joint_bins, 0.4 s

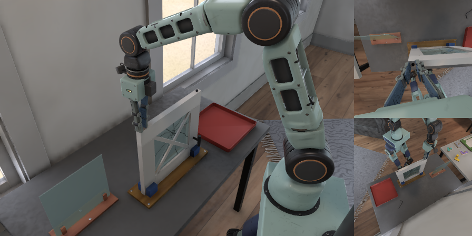R joints -5 21 -16 97 6 63 -3, 511 -66 358, 1 0 -100, -17 -99 0, 18. Torso joints 383. Base. Camera 191 581 934, 23 -76 -61, -95 -31 2

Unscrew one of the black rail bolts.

126 122 128 135 126 126 130 33 128 128 128 128
